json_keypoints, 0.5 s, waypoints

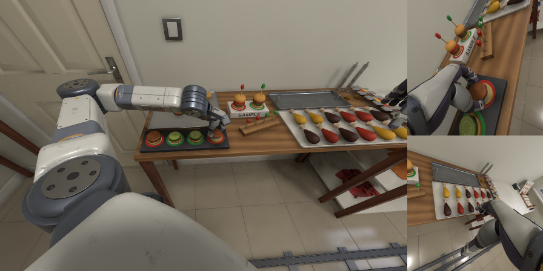R 613 -147 264, 0 0 -100, 100 0 0, 96, tips 15 -12 123, 21 106 124, 4 106 125, -13 107 122, -28 104 102. L 473 260 54, 1 0 -100, -100 6 -1, 46, tips 15 -15 124, 24 -76 125, 6 -77 125, -10 -41 59, -21 -40 54. Base. Head 38 47. Camera 113 48 473, 54 42 -73, 61 -79 0
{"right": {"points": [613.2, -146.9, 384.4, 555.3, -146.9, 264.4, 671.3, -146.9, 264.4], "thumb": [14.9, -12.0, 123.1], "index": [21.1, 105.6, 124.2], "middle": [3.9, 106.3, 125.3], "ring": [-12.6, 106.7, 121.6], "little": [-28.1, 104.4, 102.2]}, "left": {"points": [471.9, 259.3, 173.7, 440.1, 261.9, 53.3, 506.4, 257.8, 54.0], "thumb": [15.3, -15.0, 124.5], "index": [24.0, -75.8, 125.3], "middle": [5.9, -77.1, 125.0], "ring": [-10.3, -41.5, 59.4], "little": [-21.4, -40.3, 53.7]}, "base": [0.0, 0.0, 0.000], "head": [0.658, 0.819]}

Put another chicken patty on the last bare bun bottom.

{"right": {"points": [613.5, -146.4, 384.2, 555.6, -146.4, 264.1, 671.6, -146.4, 264.2]}, "left": {"points": [471.8, 259.4, 164.8, 446.3, 261.3, 44.8, 497.6, 258.1, 44.8], "thumb": [16.3, -21.0, 124.5], "index": [23.7, -73.0, 125.1], "middle": [5.9, -73.1, 125.0], "ring": [-10.6, -41.8, 59.2], "little": [-20.9, -40.2, 53.6]}}
